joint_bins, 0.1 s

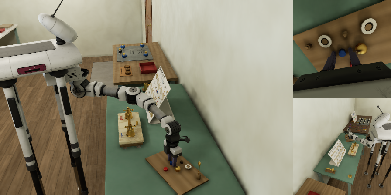R joints 39 89 100 47 84 82 94, 557 -608 26, 0 0 -100, 0 -100 0, 39. Torso joints 673. Base. Camera -46 -1555 1027, 39 79 -47, 89 -45 -3

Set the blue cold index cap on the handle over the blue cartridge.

128 128 128 128 128 128 128 25 128 128 128 128
